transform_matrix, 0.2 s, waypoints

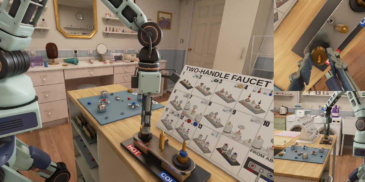R 385 -326 96, 0 0 -100, -53 -85 0, 34. Base. Camera 90 -685 362, 55 77 -31, 82 -57 3
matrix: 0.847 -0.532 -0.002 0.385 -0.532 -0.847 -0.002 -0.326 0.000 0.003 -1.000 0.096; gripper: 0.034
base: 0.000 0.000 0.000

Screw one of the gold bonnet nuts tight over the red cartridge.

matrix: 0.724 -0.690 -0.002 0.386 -0.690 -0.724 -0.002 -0.326 0.000 0.003 -1.000 0.096; gripper: 0.027
